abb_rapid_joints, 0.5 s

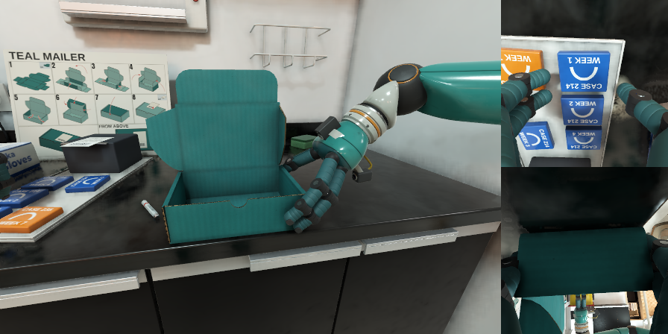R joints 62 52 -48 89 111 -65 -151, 486 -76 28, -9 73 -67, -99 -12 0, 112, tips 0 -66 147, 12 61 148, -12 65 148. L joints 71 83 -61 98 92 -82 -62, 475 387 51, 5 -1 -100, 7 100 0, 67, tips 0 42 146, 12 -42 147, -12 -41 146. Torso joints 471. Base. Head -3 20. Camera 200 -6 182, 94 -5 -34, -6 -100 0
T_ROB_R: MoveAbsJ [61.7,52.3,-48.5,89.4,110.7,-65.4,-151.5], vmax, fine, tool0;
T_ROB_R: g_MoveTo 111.7;
T_ROB_R: Set_thumb [0.0,-65.7,147.1];
T_ROB_R: Set_index [11.5,61.0,148.4];
T_ROB_R: Set_middle [-11.5,65.2,148.2];
T_ROB_L: MoveAbsJ [71.1,82.8,-60.7,97.9,91.7,-81.8,-61.7], vmax, fine, tool0;
T_ROB_L: g_MoveTo 66.6;
T_ROB_L: Set_thumb [0.0,42.2,145.6];
T_ROB_L: Set_index [11.5,-41.5,146.5];
T_ROB_L: Set_middle [-11.5,-41.4,146.5];
Set_torso [470.6];
Set_base [0.0,0.0,0.0];
Set_head [-3.3,20.1];

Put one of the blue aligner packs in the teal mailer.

T_ROB_R: MoveAbsJ [61.8,52.3,-48.5,89.4,110.5,-65.4,-151.4], vmax, fine, tool0;
T_ROB_R: g_MoveTo 96.9;
T_ROB_R: Set_thumb [0.0,-43.0,150.7];
T_ROB_R: Set_index [11.5,37.1,150.4];
T_ROB_R: Set_middle [-11.5,47.7,152.1];
T_ROB_L: MoveAbsJ [67.9,81.8,-61.6,98.6,89.3,-78.4,-57.6], vmax, fine, tool0;
T_ROB_L: g_MoveTo 67.2;
T_ROB_L: Set_thumb [0.0,42.5,145.6];
T_ROB_L: Set_index [11.5,-41.7,146.1];
T_ROB_L: Set_middle [-11.5,-42.1,146.6];
Set_base [-0.2,0.0,0.0];
